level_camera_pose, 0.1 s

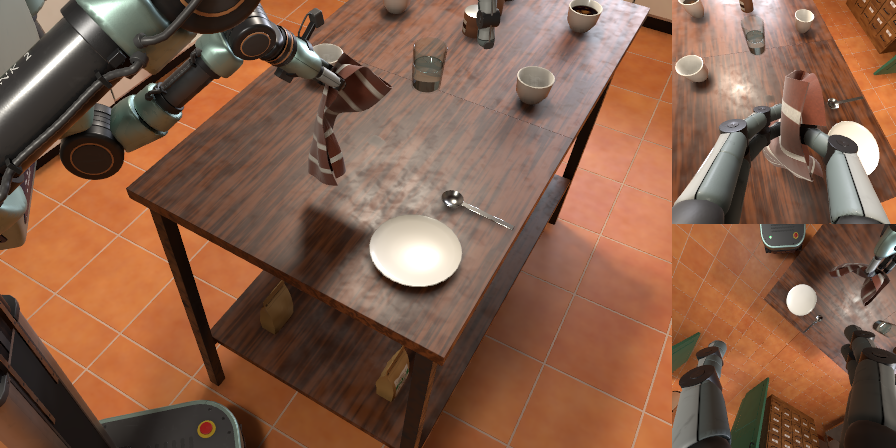R 134 359 637, 0 100 0, -21 0 98, 126, tips 0 -75 146, 12 74 147, -12 74 147. L -11 684 929, 54 72 43, 65 -3 -76, 0, tips 0 12 146, 12 -6 148, -12 -6 148. Camera 951, -1 76 65, 100 1 0
R534590409500600500479500598126t500500500i500500500m500500500 L497671482554572543565497424000t500500500i500500500m500500500

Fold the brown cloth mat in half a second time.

L495674484554573542566495425000t500480491i500515493m500517492
